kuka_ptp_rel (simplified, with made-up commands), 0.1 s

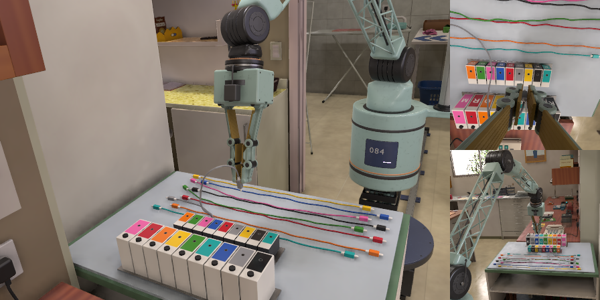R joints 15 41 83 11 42 -19, 969 -212 204, 28 6 -96, 6 100 8, 10. Torso joints 49. Base. Camera 1692 170 597, -80 -47 -38, -48 87 -7

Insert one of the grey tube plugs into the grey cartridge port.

PTP_REL {A1 -0.06, A2 0.80, A3 1.29, A4 -0.24, A5 -2.93, A6 -0.94}
GRIP(0.0)
